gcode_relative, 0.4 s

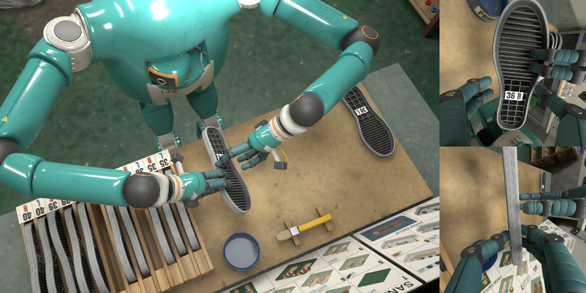R 476 -21 214, 2 70 -71, 2 71 70, 5, tips 0 -11 144, 12 11 145, -12 11 146. L 432 31 207, -3 -70 -71, -1 -71 70, 70, tips 0 46 145, 12 -42 146, -12 -40 146. Base. Camera 727 -110 1118, -35 13 -93, 38 92 -2

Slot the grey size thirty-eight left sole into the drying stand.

T1 G91 G1 X6.6 Y-88.9 Z9.0 A-18.9 B-3.7 C-0.3 S0.0
T2 G91 G1 X-5.2 Y96.8 Z-14.4 A8.6 B-0.4 C0.1 S87.0
T2 M100 (thumb) 0.0 1.8 0.1
T2 M100 (index) 0.0 -4.0 0.0
T2 M100 (middle) 0.0 -4.6 0.2
